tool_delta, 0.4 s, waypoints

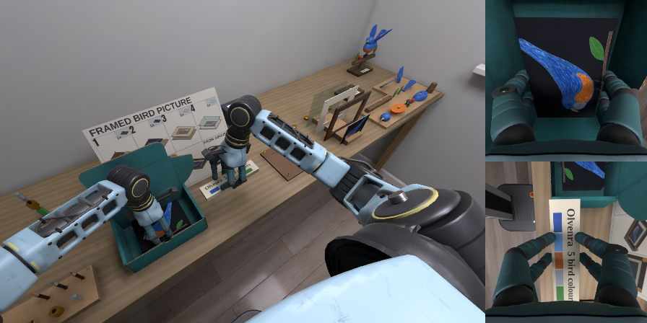R -53 507 370, -26 95 -18, -57 0 82, 26, tips 19 -22 129, 19 20 129, -19 27 131, -19 -28 131. L -257 617 281, 0 100 0, 57 0 -82, 103, tips 19 59 132, 19 -60 132, -19 -60 132, -19 59 133. Base. Head -34 49. Camera 659, 0 75 66, 100 0 0

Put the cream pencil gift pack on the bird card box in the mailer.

R500500500500500500485t500506498i500488496m500482495r500520494 L500500513500500500499t500501500i500499500m500499500r500501500
